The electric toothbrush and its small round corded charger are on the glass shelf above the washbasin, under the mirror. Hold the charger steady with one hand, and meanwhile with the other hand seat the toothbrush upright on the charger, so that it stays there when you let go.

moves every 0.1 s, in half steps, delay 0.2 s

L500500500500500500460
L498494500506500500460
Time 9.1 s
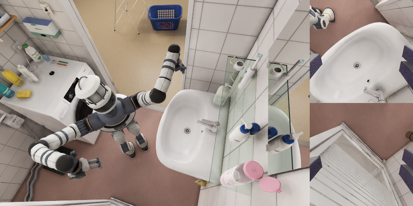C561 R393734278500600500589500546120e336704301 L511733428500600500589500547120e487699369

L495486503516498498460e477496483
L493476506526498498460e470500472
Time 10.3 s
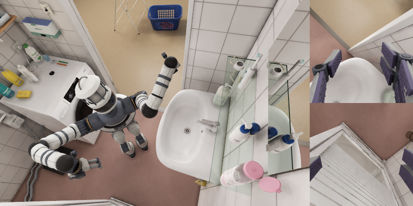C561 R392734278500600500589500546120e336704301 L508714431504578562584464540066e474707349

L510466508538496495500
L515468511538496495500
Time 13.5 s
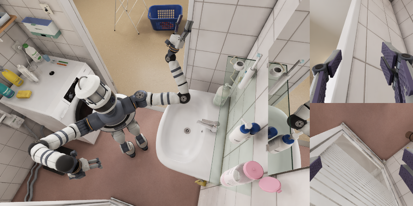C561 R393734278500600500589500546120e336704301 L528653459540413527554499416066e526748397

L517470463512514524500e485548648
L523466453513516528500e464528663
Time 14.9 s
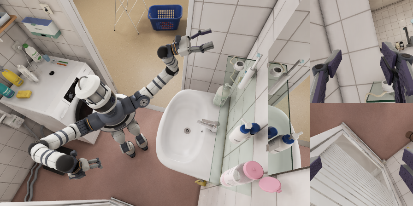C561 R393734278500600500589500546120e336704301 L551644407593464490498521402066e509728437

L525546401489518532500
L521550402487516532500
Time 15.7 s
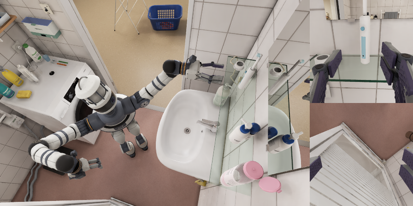C561 R393734278500600500589500546120e336704301 L560661372597498475475501403066e509717425

hold
L533520492500502500494
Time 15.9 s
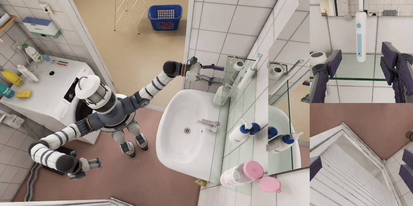C561 R393734278500600500589500546120e336704301 L560662370597500474474500403066e509717424

L561538481
L567540479
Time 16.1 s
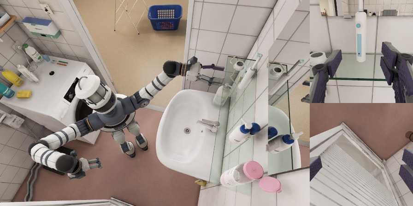C561 R392734278500600500589500546120e336704301 L560662370597500474474500403066e509716424

L552532485501502498500
L535522491
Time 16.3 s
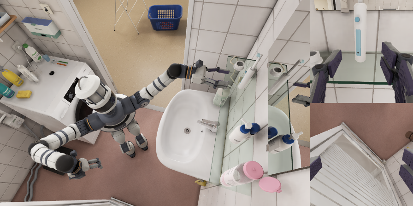C561 R393734278500600500589500546120e336705301 L569668367596501473473500404061e512721423

L523514492
hold
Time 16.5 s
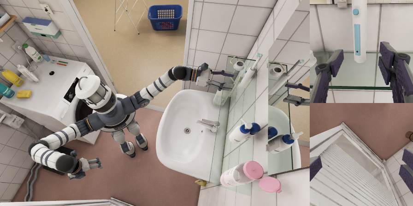C561 R393734278500600500589500546120e336704301 L573670366596500473473500404060e513722423

L504502499
hold
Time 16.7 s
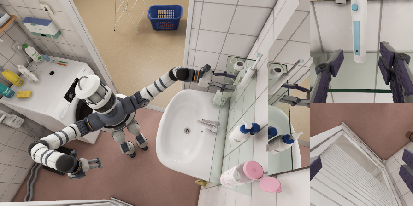C561 R393734278500600500589500546120e336704301 L575671365596500473473501404060e514724423

L500500500
R502498501500500498460 L502500500500500500494
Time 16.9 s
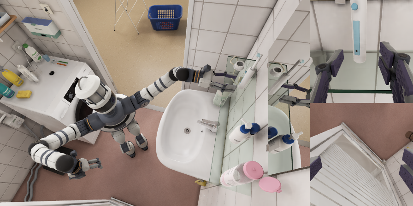C561 R393734278500600500589500546120e336704301 L575671365596500473473501404060e514724423

R513492511502496491460 L516502496
R526482522506492484460 L531502492
R541474531509490477500e501508489 L541504490500498502500
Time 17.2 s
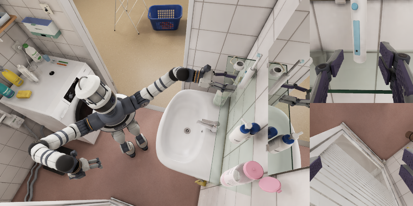C561 R393734279500600500589500546120e335704301 L575671365596500473473501404060e514724423

R548468537511490470500e502512485 L539504490
R551466541515490468460e501512487 L533504490
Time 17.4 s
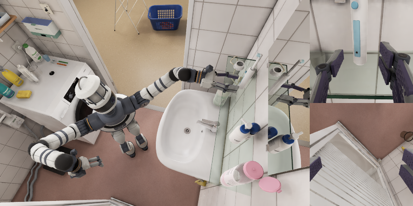C561 R395732281506600502587494549120e335704302 L578671364596500473473500404060e514724422

R552466543517488467460e504516483 L525502494
R552464543517490467474e504514483 L517500496
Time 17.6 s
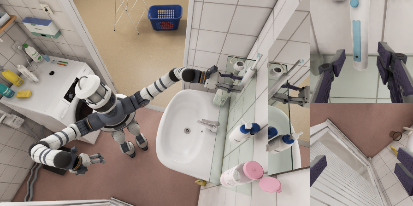C561 R401728285516599506584484552098e336705300 L583672363596501474474500404054e514722421

R549466541519492468500e503512487 L512502497498500499460
R550464543521492468500e506518482 L506500499498500499460
